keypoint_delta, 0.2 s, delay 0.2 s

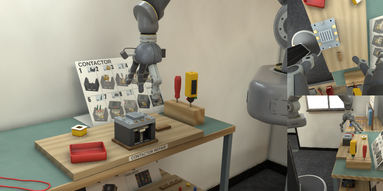R 18 274 1111, 0 100 1, -37 -1 93, 110, tips 0 -68 176, 30 125 157, 0 66 178, -30 125 157. Base. Camera 1321, 0 25 97, 100 -1 0

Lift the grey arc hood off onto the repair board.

R460543452532499510465501482t500500500i500501500m500500500r500500500 B500500500
